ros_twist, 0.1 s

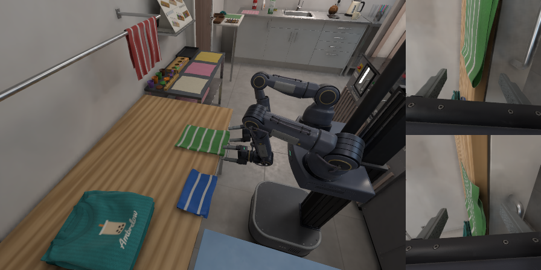R 504 -87 830, 96 24 -16, -17 0 -99, 90. L 502 77 831, 99 0 -17, -17 0 -99, 90. Base. Camera 427 784 1650, 21 -69 -69, -96 -29 0

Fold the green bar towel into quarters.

right_twist: {linear: {x: 0.039, y: 0.008, z: -0.006}, angular: {x: 0.00, y: 0.00, z: 0.00}}
right_gripper: {position: 0.090}
left_twist: {linear: {x: 0.045, y: -0.008, z: -0.011}, angular: {x: 0.05, y: -0.04, z: 0.01}}
left_gripper: {position: 0.090}
cmd_vel: {linear: {x: 0.000, y: 0.000}, angular: {z: 0.00}}
